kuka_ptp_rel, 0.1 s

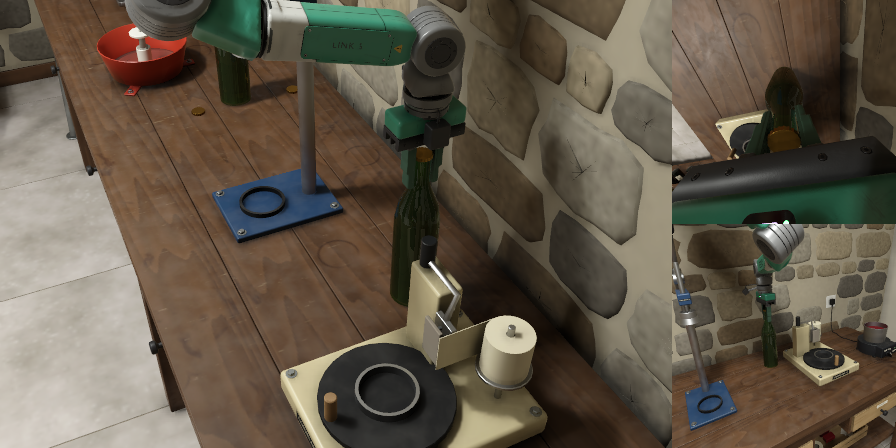R joints 71 40 -99 84 40 -79 78, 425 -92 253, 0 0 -100, 83 56 0, 31. Torso joints 514. Base. Camera 451 -1027 935, -13 76 -64, 99 16 0

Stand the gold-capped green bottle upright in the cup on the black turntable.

PTP_REL {A1 -0.07, A2 -0.01, A3 0.05, A4 -0.04, A5 -0.02, A6 -0.02, A7 0.06}
GRIP(21.3)
